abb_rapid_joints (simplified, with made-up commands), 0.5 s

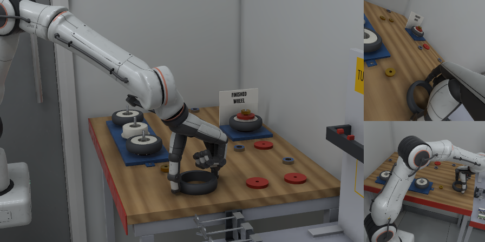R joints 42 23 93 24 65 -106, 589 -297 23, -1 0 -100, 91 42 -1, 71, tips 22 3 177, 21 129 178, 9 62 106, -14 57 94, -30 55 85. Torso joints 383. Base. Camera 220 -1579 590, 24 92 -30, 97 -26 -2
MoveAbsJ [41.7,23.1,93.4,24.2,64.9,-106.2], v10, fine, tool0;
g_MoveTo 71.1;
Set_thumb [21.6,2.8,176.9];
Set_index [21.0,128.7,178.0];
Set_middle [8.8,61.8,105.5];
Set_ring [-14.1,56.9,93.9];
Set_little [-30.2,55.2,84.7];
Set_torso [383.4];
Set_base [0.0,0.0,0.0];

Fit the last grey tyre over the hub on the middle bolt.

g_MoveTo 51.2;
Set_thumb [21.9,20.0,176.9];
Set_index [22.1,109.7,177.8];
Set_middle [8.8,60.8,100.5];
Set_ring [-14.1,56.9,89.8];
Set_little [-29.2,55.2,80.7];
